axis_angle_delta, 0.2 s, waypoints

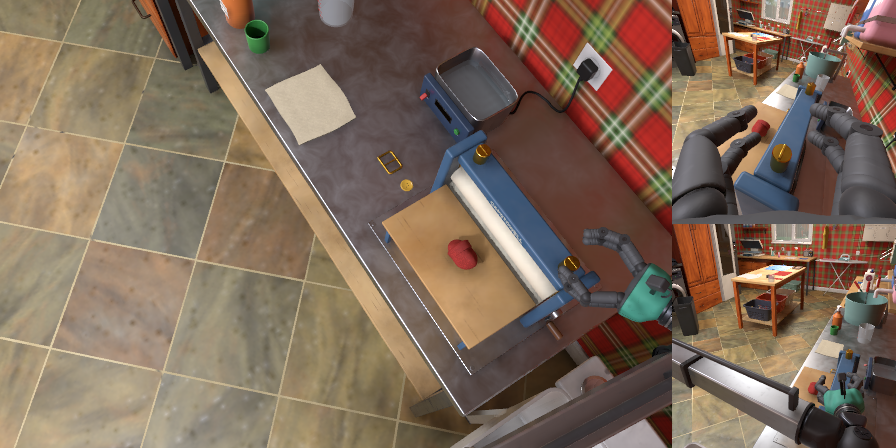R 162 -963 320, 92 30 -26, 35 -91 20, 58, tips 18 -37 147, 18 37 147, -18 37 147, -18 -37 147. Camera 127 -460 1279, 29 -18 -94, -53 -85 0

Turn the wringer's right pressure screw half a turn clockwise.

position: -0.1 -0.6 -0.1; rotation: -0.61 0.46 0.65 0.6; index: 0.0 0.0 0.0; middle: 0.0 0.0 0.0; ring: 0.0 0.1 0.0
